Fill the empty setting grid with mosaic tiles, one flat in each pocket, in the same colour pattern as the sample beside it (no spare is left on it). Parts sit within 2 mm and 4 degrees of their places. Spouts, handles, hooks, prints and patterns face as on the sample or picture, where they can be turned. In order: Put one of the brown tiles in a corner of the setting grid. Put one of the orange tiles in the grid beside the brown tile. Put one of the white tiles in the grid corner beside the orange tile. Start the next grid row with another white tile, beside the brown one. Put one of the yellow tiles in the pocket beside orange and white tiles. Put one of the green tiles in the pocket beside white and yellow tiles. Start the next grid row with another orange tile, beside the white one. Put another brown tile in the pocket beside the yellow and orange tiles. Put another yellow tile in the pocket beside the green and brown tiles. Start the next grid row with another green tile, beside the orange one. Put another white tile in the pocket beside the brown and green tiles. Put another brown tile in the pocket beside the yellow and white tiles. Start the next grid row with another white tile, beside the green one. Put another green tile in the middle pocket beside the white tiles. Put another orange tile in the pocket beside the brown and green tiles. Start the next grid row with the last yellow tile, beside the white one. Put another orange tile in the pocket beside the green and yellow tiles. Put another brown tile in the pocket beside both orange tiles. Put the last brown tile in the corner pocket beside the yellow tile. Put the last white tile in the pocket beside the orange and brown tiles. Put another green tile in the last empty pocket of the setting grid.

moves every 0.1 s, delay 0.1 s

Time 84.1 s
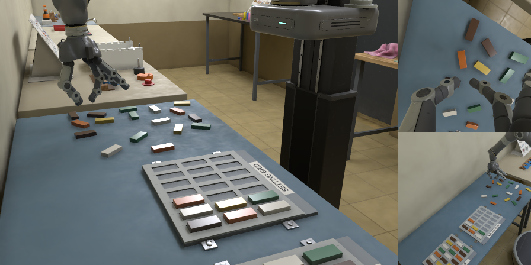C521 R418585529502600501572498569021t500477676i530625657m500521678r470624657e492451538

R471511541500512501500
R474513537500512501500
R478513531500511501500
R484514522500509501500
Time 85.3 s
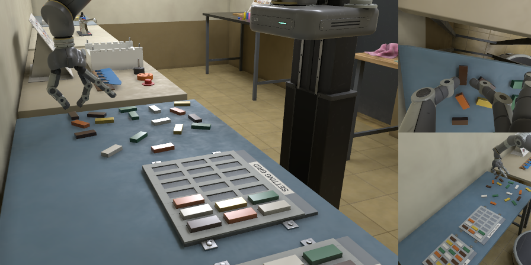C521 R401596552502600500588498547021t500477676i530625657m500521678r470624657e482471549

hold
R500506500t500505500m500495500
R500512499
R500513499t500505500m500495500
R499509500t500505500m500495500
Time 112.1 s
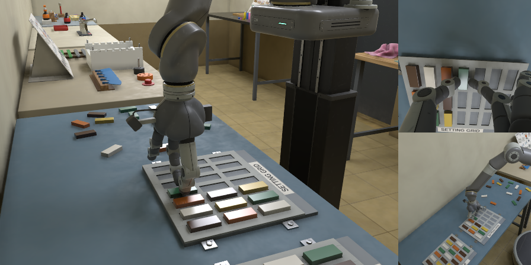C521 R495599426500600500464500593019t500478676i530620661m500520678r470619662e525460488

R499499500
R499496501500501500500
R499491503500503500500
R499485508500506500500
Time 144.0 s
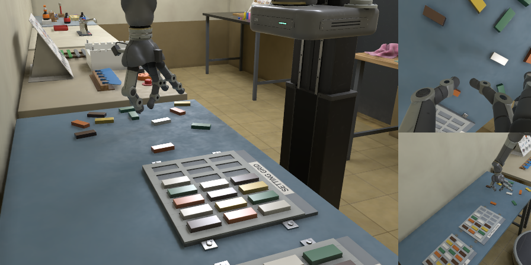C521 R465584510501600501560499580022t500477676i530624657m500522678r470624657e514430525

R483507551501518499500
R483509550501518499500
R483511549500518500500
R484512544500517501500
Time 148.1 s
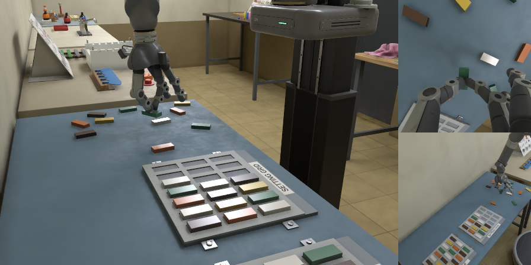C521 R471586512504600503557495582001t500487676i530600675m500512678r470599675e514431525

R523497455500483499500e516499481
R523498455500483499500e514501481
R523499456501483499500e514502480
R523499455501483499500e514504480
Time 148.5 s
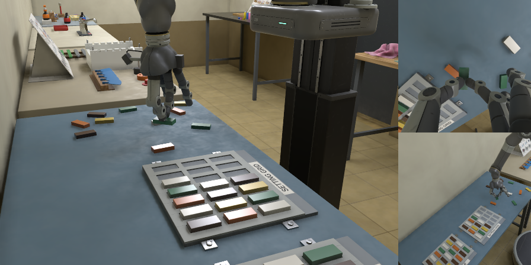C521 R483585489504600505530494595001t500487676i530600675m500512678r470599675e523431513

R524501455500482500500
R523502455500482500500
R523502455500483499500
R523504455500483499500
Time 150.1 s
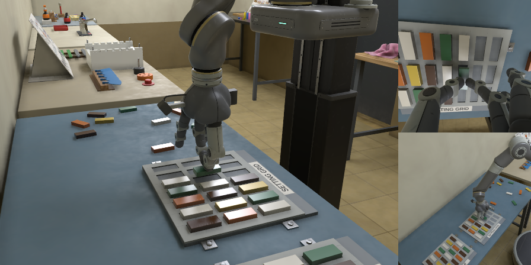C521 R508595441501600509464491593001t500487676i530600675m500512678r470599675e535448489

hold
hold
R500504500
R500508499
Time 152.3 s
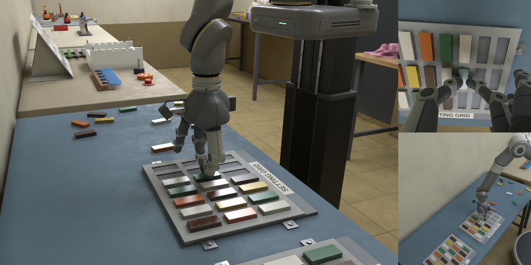C521 R508599442500600500464500593013t500480675i530618662m500517678r470619662e532448491

Ri500507495r500506495
hold
R500499500
R500496501500501500500
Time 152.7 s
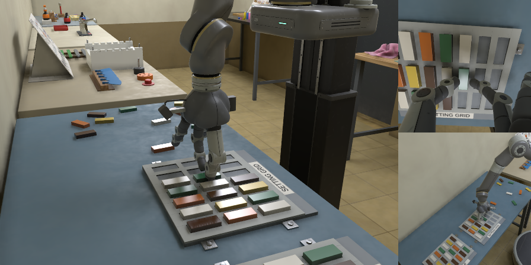C521 R508599442500600500464500593021t500477676i530625657m500521678r470625657e532448491

R500491502500503500500
R498485508500506500500
R497480516500509500500
R495478529500511500500
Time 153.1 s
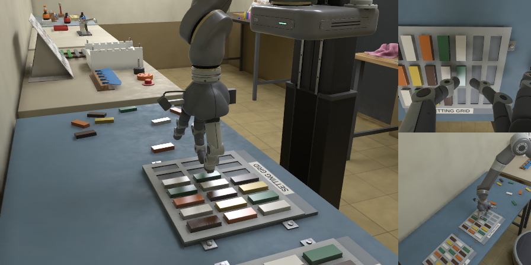C521 R507593445500600500472500596021t500477676i530624658m500521678r470625657e534442494

R493479540500513500500
R492483547501514500500
R491487551501514500500e495478527
R491491553501514499500e492481528
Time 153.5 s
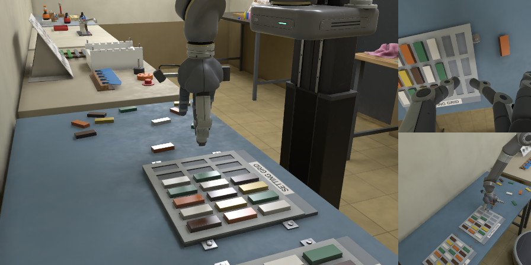C521 R503585465500600500493500600021t500477676i530624658m500521678r470625657e533431505

R490493553501513499500e493484525
R490495553501513500500
R491497553501514500500
R491499553501514500500
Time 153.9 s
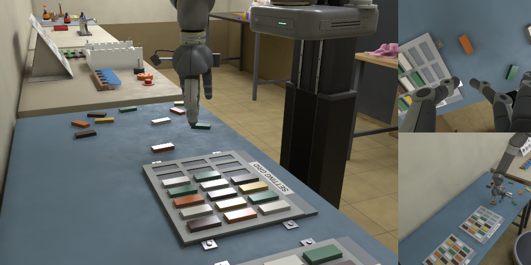C521 R500583486500600500511500599021t500477676i530624658m500521678r470625657e531425514

R490500554501514500500
R491501554501514500500
R491501553500514500500
R490503553500513500500
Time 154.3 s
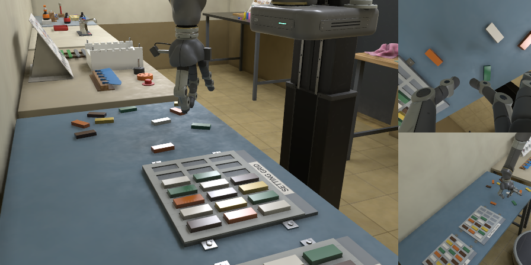C521 R495583510500600501532499595021t500477676i530624658m500521678r470625657e526422524

R490504554501513499500
R491506553501514499500e482501530
R491507552501514500500e481503532
R491509553501514500500
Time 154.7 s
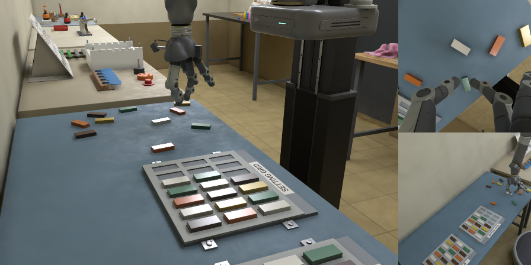C521 R491585533501600501552499586021t500477676i530624658m500521678r470625657e519421538

R491511551501514500500
R492512545501514500500
R493513538501513500500
R495513528500510500500
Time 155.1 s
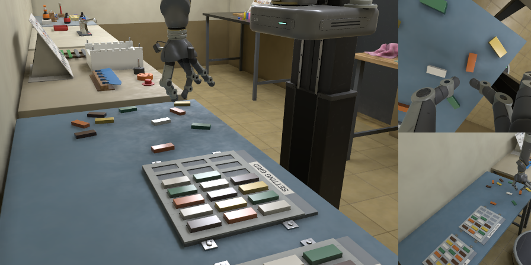C521 R487590555502600501569498572021t500477676i530624658m500521678r470625657e510424552

R497513519500507500500
R498510510501504501500
R499507503501502501500
R500504500
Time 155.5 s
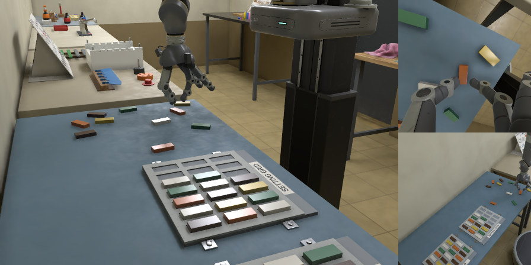C521 R486595562502600501576498565021t500477676i530624658m500521678r470625657e505429559

hold
hold
hold
R500506500t500505500m500497501
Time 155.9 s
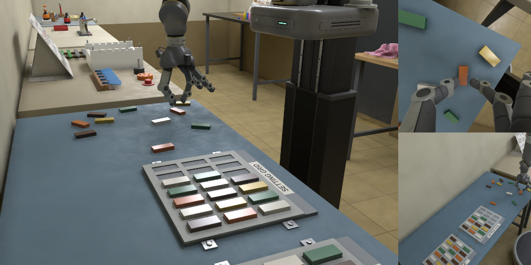C521 R486596562501600501576498565021t500477676i530624658m500521678r470625657e504430559

R500512500m500496501
R500512500t500505500m500496500
R500509500t500505500m500494500
R500505500t500505500m500494500
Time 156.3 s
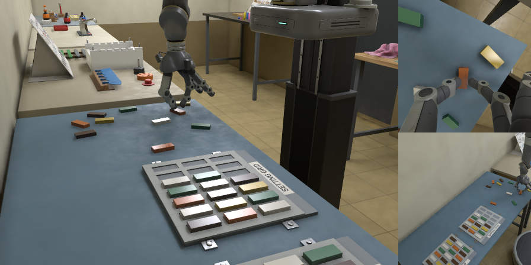C521 R486601562501600501576498565012t500482676i530624658m500517678r470625657e500434559

R500502501t500505500
Rt500505500m500494500
Rt500505500m500494500
Rt500506500m500494500
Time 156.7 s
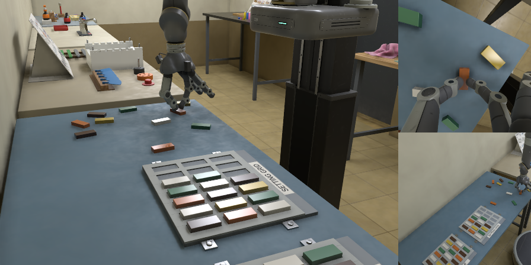C521 R486601562501600501576498565002t500487676i530624658m500512679r470625657e500434559

Rt500502499m500496498
Rt500504498i500498501m500492496r500497502
Rt500507496i500494505m500488493r500493506
R500500500i500491507m500487494r500492507
R500497499i500492506r500492506
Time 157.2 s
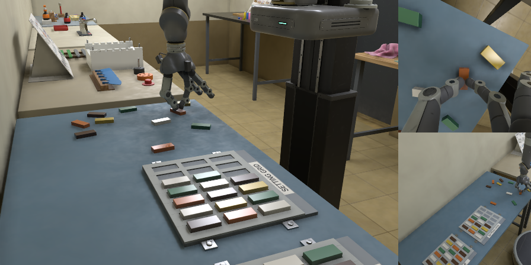C521 R486601562501600501576498565001t500487676i530617663m500511679r470621660e500434559

R501490495500498499500i500494504r500492506
R504485489500495499500i500498501r500492506
R507482479500490500500r500492505
R511481469500487499500i500503498r500492505
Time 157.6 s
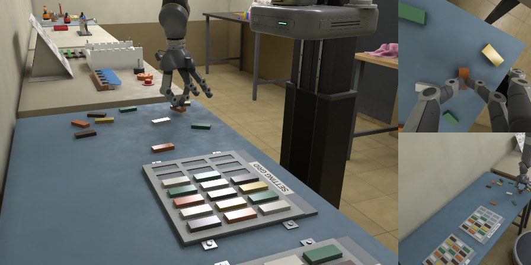C521 R487596559502600501572498569001t500487676i530605672m500511678r470612667e505429555

R514483459500486499500
R516485452501485499500i500504497r500493504
R516488449501485499500
R517491449500486499500e522493467
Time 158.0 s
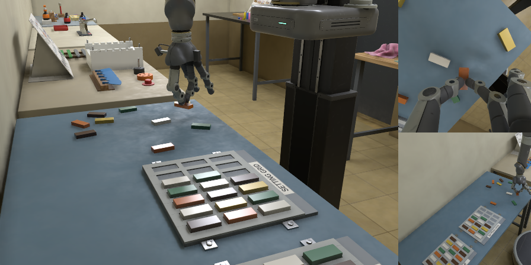C521 R493589540502600503555496584001t500487676i530604673m500511678r470603673e516423538

R518493449500486499500r500496502e521496470
R517494449500485499500
R517495447500485499500
R517496447500486499500
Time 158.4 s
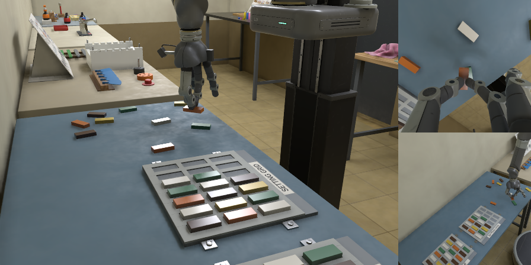C521 R500586520503600504537495593001t500487676i530602674m500511678r470599675e523422527

R518498448501485499500r500498501
R517499449501485499500
R517500448500486499500e515507477
R517501448500486499500e513508479
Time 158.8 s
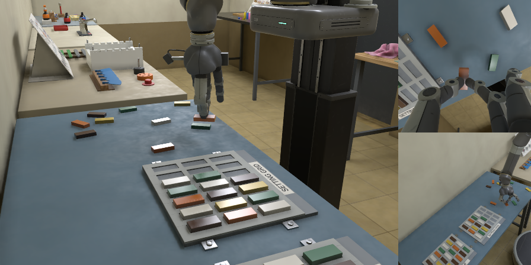C521 R509585494503600506512493599001t500487676i530602674m500511678r470597676e535424511

R517502449500485500500e514511477
R518504448500486500500
R518506448500486499500
R517507450500485499500
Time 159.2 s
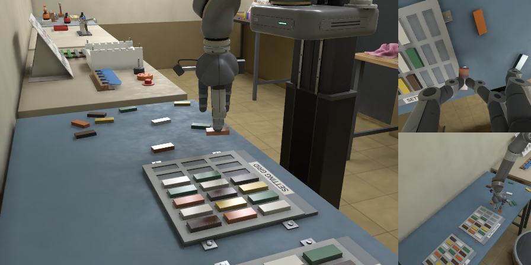C521 R517586470502600508490492599001t500487676i530602674m500511678r470597676e541430500

R515509455500485500500
R513511462500487500500
R509512473500490500500
R505511482499493500500
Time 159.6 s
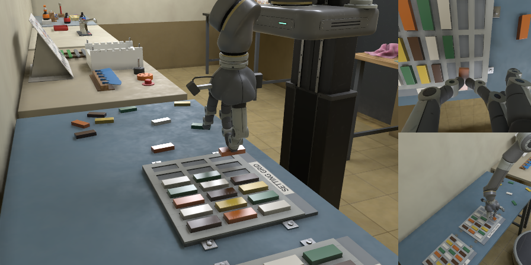C521 R523590453501600509471491595001t500487676i530602674m500511678r470597676e545437493

R503509491499496500500
R501506496500498500500
R500504499
hold
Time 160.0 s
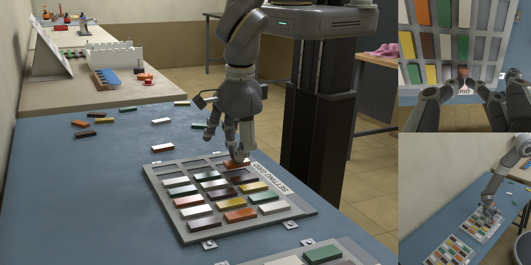C521 R525594448501600510464491593001t500487676i530602674m500511678r470597676e545441489

R500500500499500500500
hold
hold
R500504500
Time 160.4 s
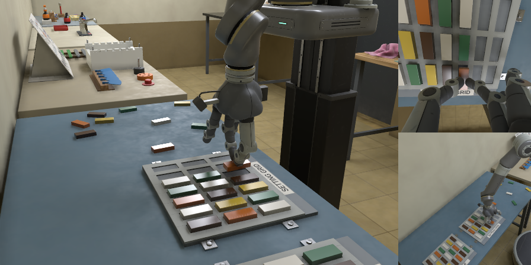C521 R525595448501600509464492593001t500487676i530602674m500511678r470597676e545442489

R499508500
R499508499
R499505499
R500503499
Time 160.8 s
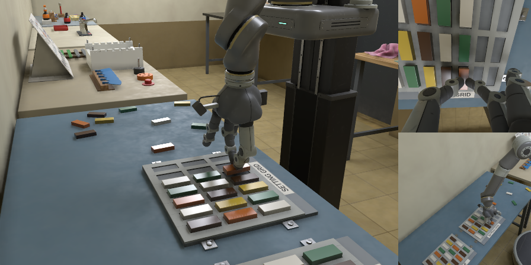C521 R524598447501600509464492593001t500487676i530602674m500511678r470597676e545444487

R499501499499500500500
R499501500496500500500
R500502502494500500500
R500502503494500500500
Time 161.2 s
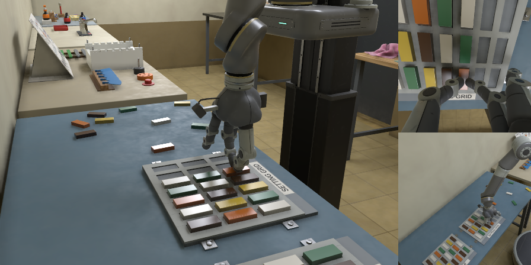C521 R524599447501600505464495593001t500487676i530602674m500511678r470597676e543443488

R500501503495500500500
hold
hold
hold
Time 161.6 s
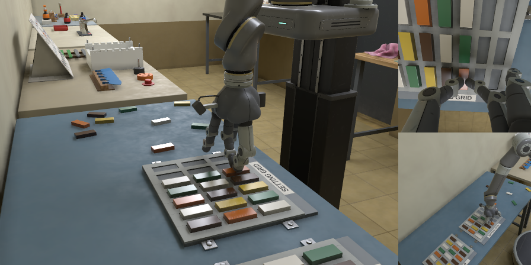C521 R524599448501600500464501593001t500487676i530602674m500511678r470597676e542442490

Rt500506497i500503498m500490495r500502499
Rt500499498i500513492m500498497r500513492
Rt500492499i500520485m500507499r500517490
Rt500490500i500519486m500510500r500522485
Rt500490501i500512491m500511502r500516489
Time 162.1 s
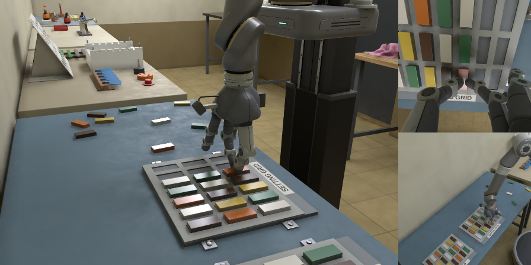C521 R524599448501600500464500593006t500484675i530612668m500513677r470610669e541442490

Rt500495501m500506501r500512490
Ri500505496
Ri500505496
R500498500i500505495
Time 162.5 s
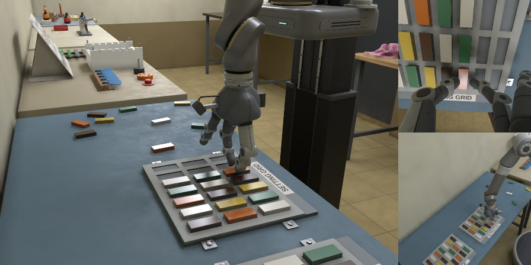C521 R524599448501600500464500593021t500477676i530620661m500521678r470623658e541442490

R500494501500501500500i500504496
R497488504i500504496
R492482508500501500500e496486513
R483479515500501500500e491483518
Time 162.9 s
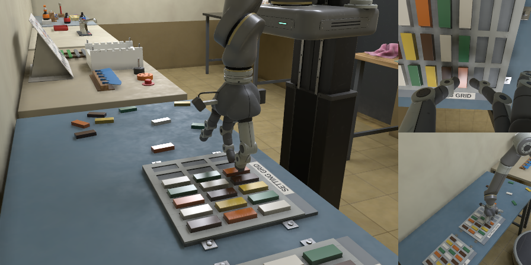C521 R524596449501600500465500594021t500477676i530621661m500521678r470624657e542440491

R474479524501502500500e487482523
R468481531
R465485535500501500500
R462489536500502500500
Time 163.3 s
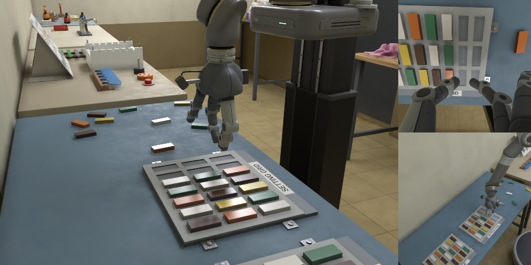C521 R514587458500600500466500594021t500477676i530621660m500521678r470624657e537432501

R462492536
R462493537501501500500
R462495537501501500500i500505496
R461497537500502500500
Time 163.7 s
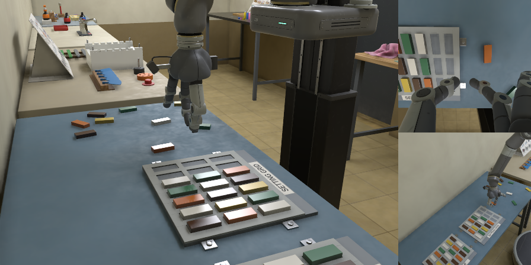C521 R495583477500600500469500595021t500477676i530621660m500521678r470624657e526428515

R461498537e478500524
R461499537501501500500i500501499e479502524
R462500537501501501500e480504523
R462501537500502501500
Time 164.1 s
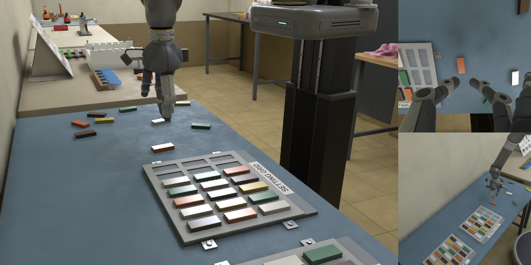C521 R477582493500600501471499596021t500477676i530625656m500521678r470624657e516429526

R462502537500502500500
R462504537
R461505536501501501500
R462505537501502501500
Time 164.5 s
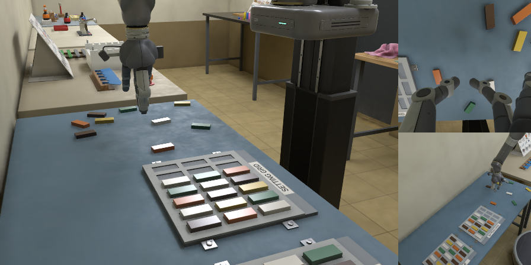C521 R462583508500600501472499596021t500477676i530625657m500521678r470624657e509431533

R463506536
R462508537500501500500
R462510537500502500500e479518524
R465512534
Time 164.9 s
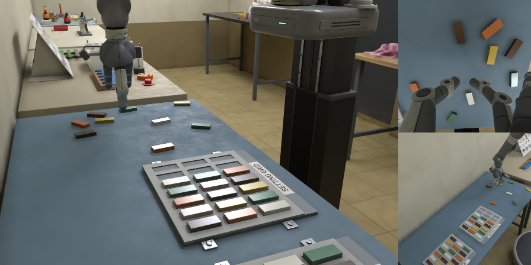C521 R443587526501600502475499597021t500477676i530625657m500521678r470624657e498440545

R470513529500501501500
R477513522500501501500
R484513516501502501500
R490511510
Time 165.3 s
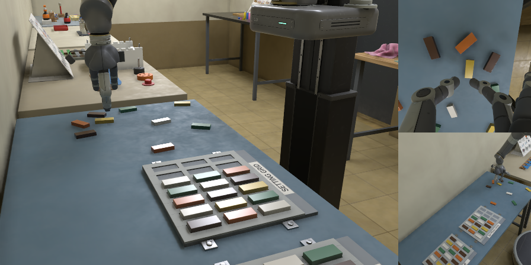C521 R431592537501600501476499597021t500477676i530625657m500521678r470624657e492446550

R495508504
R498505501
R500503500
hold
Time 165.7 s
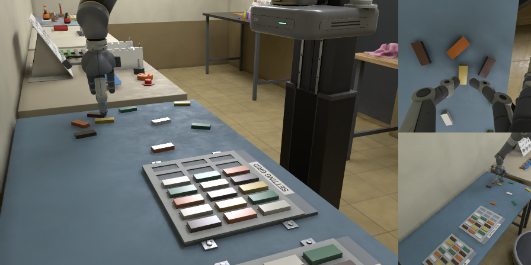C521 R428596540500600502477498597021t500477676i530625657m500521678r470624657e490450551

hold
hold
R500506500500501500500t500505500m500495500
R500511500
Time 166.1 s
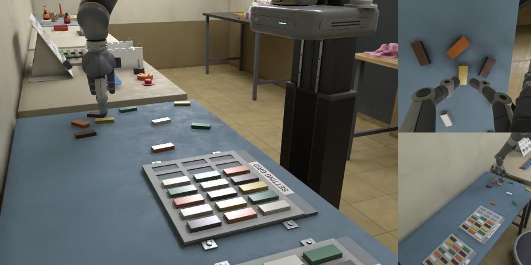C521 R428596540500600502478498597021t500477676i530625657m500521678r470625657e490450550

R500512499t500505500m500495500
R500509500t500505500m500495500
R500504500t500505500m500495500
R500501500t500505500m500495500
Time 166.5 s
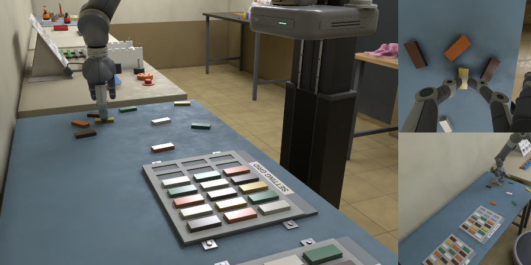C521 R429601540500600502478498598009t500483676i530625657m500515678r470625657e488454550

R500501500t500505500m500495500
Rt500505500m500495500
Rt500505500m500499500
Rt500502499i500499501m500496498r500499501
Rt500504498i500496504m500491496r500496504
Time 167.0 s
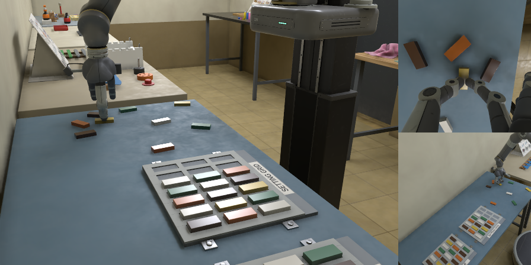C521 R428601539500600502478498598001t500488676i530625657m500512679r470624657e488454550

Rt500507496i500493506m500487494r500493506
R501499500i500492507r500493506
R501496499i500490508r500492506
R502490496t500507497i500492506r500492506
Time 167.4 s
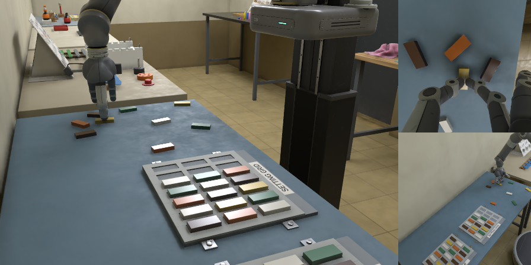C521 R429601540500600502478498598001t500487676i530617664m500512679r470618662e488454550

R505485492501499500500i500493505r500492506
R511482483501498500500r500492505
R516481473i500497502r500492505
R521483465501498499500i500497502r500492505e514483482
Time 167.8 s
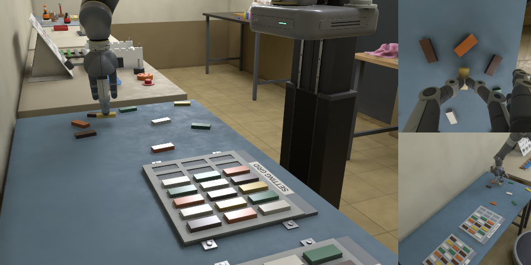C521 R432594534499600503477497597001t500487676i530610669m500511679r470609669e491449547

R524486460i500497502r500492505e515485479
R525489458501498500500r500492504e516488475
R526491458
R527492457501499499500
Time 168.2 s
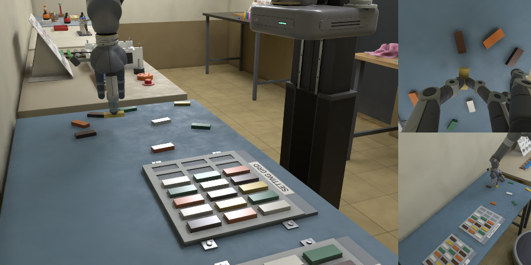C521 R444588514499600504474496596001t500487676i530607671m500511679r470598675e500440535

R526494457501498499500r500496501
R526496457
R527497457500498499500
R527497457501498499500
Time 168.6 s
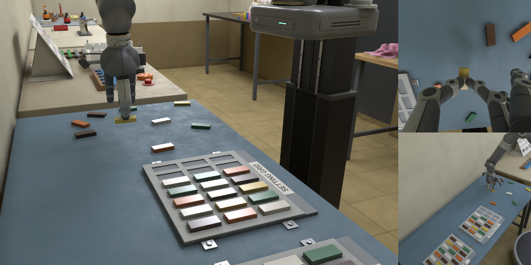C521 R455586497500600505472495596001t500487676i530607671m500511679r470594676e506439525

R526498457e514501477
R526500457500498500500
R526502458500498500500
R527502457501498500500
